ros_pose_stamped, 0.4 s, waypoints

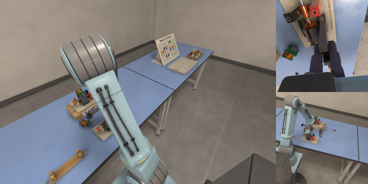R 425 -95 879, 1 0 -100, -100 -1 -1, 11. Base. Camera -4 121 1458, 50 -57 -65, -75 -66 0
pose: {position: {x: 0.4249, y: -0.0948, z: 0.8792}, orientation: {x: -0.709, y: 0.705, z: -0.001, w: 0.004}}
gripper: {position: 0.0114}
base: {forward: 0.0000, left: 0.0000, turn_left: 0.000}

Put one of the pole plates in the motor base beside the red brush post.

pose: {position: {x: 0.4249, y: -0.0948, z: 0.8692}, orientation: {x: -0.709, y: 0.706, z: -0.001, w: 0.004}}
gripper: {position: 0.0000}
base: {forward: 0.0000, left: -0.0002, turn_left: 0.000}
